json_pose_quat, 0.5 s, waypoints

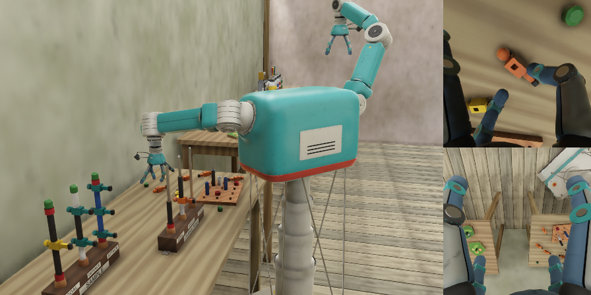R 316 -479 615, 0 0 -100, 0 100 0, 126, tips 0 -73 123, 72 0 123, 0 72 123, -72 0 123. L 545 386 68, 0 0 -100, 94 34 1, 35, tips 0 24 123, 92 0 112, 0 -24 123, -96 0 109. Base. Camera -1178 955 728, 85 -45 -28, -47 -88 -2
{"right": {"position": [0.316, -0.479, 0.615], "rotation": [0.001, 0.000, -1.000, 0.000], "gripper": 0.126, "thumb": [0.000, -0.073, 0.123], "index": [0.072, 0.000, 0.123], "middle": [0.000, 0.072, 0.123], "ring": [-0.072, 0.000, 0.123]}, "left": {"position": [0.545, 0.386, 0.068], "rotation": [0.001, 0.573, 0.819, 0.003], "gripper": 0.035, "thumb": [0.000, 0.024, 0.123], "index": [0.092, 0.000, 0.112], "middle": [0.000, -0.024, 0.123], "ring": [-0.096, 0.000, 0.109]}, "base": [0.000, 0.000, 0.000]}

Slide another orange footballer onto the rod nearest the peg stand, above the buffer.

{"right": {"position": [0.315, -0.479, 0.615], "rotation": [0.000, 0.000, -1.000, 0.000]}, "left": {"position": [0.541, 0.383, 0.014], "rotation": [0.000, 0.573, 0.819, 0.002], "gripper": 0.034, "index": [0.096, 0.000, 0.108], "middle": [0.000, -0.024, 0.124]}}
